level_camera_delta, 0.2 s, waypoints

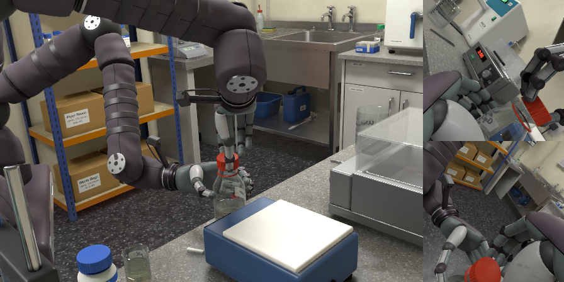R 10 331 806, -1 99 13, -5 -13 99, 33, tips 15 15 140, 22 64 141, 3 62 141, -12 55 136, -27 58 121. L 7 400 810, 46 0 -89, -89 0 -46, 60, tips 15 -4 140, 21 -78 141, 4 -79 141, -12 -79 136, -27 -81 121. Camera 470, -2 34 94, 100 7 0

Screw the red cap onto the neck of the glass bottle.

R500507501491500501485t503532492i498478492m501488495r500500500l500501500 L500500500500500500483t500493500i500501500m500506500r500506500l500507500
